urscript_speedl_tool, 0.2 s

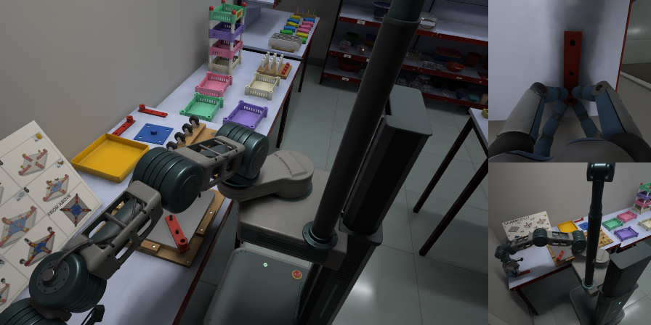R -246 735 185, 0 100 0, 42 0 -91, 18, tips 0 -16 156, 19 0 156, 0 21 157, -18 0 157. Base. Camera 754, 6 63 77, 100 -9 0

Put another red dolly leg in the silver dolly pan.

speedl(in_tool([-0.001, 0.001, -0.049, 0.00, 0.00, 0.00]), a=5)
rq_move(250)
set_thumb([0.000, -0.033, 0.031])
set_index([0.044, 0.000, 0.049])
set_middle([0.000, 0.042, 0.049])
set_ring([-0.044, 0.000, 0.050])
set_base([0.000, 0.000, 0.00])
